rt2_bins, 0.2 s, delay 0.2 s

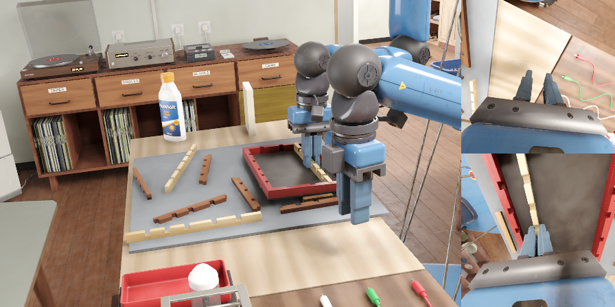R 380 -127 34, 5 2 -100, 98 -17 5, 8. L 480 208 92, 0 0 -100, 0 100 0, 25. Base. Camera 884 856 499, -29 -88 -37, -94 34 -8

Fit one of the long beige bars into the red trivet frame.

0 128 128 128 128 128 128 182 128 128 128 128 128 128 186 128 128 128
